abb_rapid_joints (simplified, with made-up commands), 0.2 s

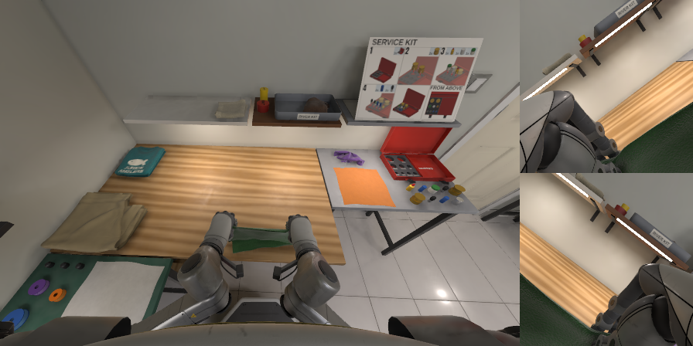R joints -14 21 -55 133 -48 -69 55, 393 -110 153, 42 0 -91, 91 0 42, 0, tips 16 38 135, 26 54 136, 4 55 136, -11 51 131. L joints -6 29 -60 134 -43 -71 60, 405 99 153, 42 -5 -91, -90 10 -42, 1, tips 16 -38 135, 26 -55 136, 6 -55 137, -11 -51 131. Torso joints 824. Base. Head 0 48. Camera 130 0 741, 67 0 -75, 0 -100 0
T_ROB_R: MoveAbsJ [-14.0,20.8,-54.6,133.2,-48.2,-69.0,54.5], v10, fine, tool0;
T_ROB_R: g_MoveTo 0.3;
T_ROB_R: Set_thumb [16.3,37.8,135.2];
T_ROB_R: Set_index [25.8,53.7,135.6];
T_ROB_R: Set_middle [4.5,54.9,135.9];
T_ROB_R: Set_ring [-11.2,51.0,130.9];
T_ROB_L: MoveAbsJ [-5.8,28.5,-59.7,133.6,-42.8,-70.6,59.6], v10, fine, tool0;
T_ROB_L: g_MoveTo 1.1;
T_ROB_L: Set_thumb [16.4,-37.5,134.5];
T_ROB_L: Set_index [26.1,-54.8,136.0];
T_ROB_L: Set_middle [6.1,-54.9,137.0];
T_ROB_L: Set_ring [-11.3,-51.4,131.0];
Set_torso [824.1];
Set_base [0.0,0.0,0.0];
Set_head [-0.1,48.1];

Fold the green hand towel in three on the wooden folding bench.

T_ROB_R: MoveAbsJ [-14.1,21.0,-54.6,132.7,-48.3,-68.7,55.0], v150, fine, tool0;
T_ROB_R: g_MoveTo 0.0;
T_ROB_R: Set_thumb [23.5,85.6,109.0];
T_ROB_R: Set_index [17.5,27.9,122.0];
T_ROB_R: Set_middle [5.2,40.3,127.7];
T_ROB_R: Set_ring [-11.2,50.9,130.8];
T_ROB_L: MoveAbsJ [-6.0,28.5,-59.5,133.2,-42.9,-70.1,59.8], v150, fine, tool0;
T_ROB_L: g_MoveTo 0.0;
T_ROB_L: Set_thumb [23.4,-83.4,109.5];
T_ROB_L: Set_index [17.3,-27.1,121.0];
T_ROB_L: Set_middle [5.2,-37.6,127.3];
T_ROB_L: Set_ring [-11.3,-51.6,131.3];
Set_torso [849.3];
Set_head [0.0,48.0];
